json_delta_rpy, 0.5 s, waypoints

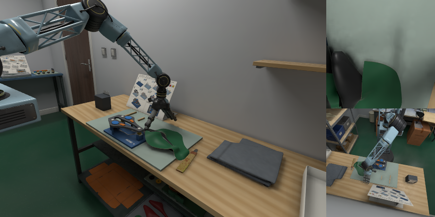R 749 -207 48, -6 1 -100, 98 -17 -6, 152, tips 0 -105 169, 30 124 157, 0 123 158, -30 125 157. Base. Camera -36 -726 514, 79 50 -36, 55 -84 4

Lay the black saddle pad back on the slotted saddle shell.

{"arm": {"position": {"x": -32.8, "y": 9.1, "z": 19.1}, "rotation": {"roll": -0.3, "pitch": -2.5, "yaw": 0.4}, "thumb": {"thumb_x": 0.0, "thumb_y": 11.3, "thumb_z": 6.1}, "index": {"index_x": 0.0, "index_y": 0.1, "index_z": -0.3}, "middle": {"middle_x": 0.0, "middle_y": 2.9, "middle_z": -2.9}, "ring": {"ring_x": 0.0, "ring_y": -0.8, "ring_z": 0.5}}}
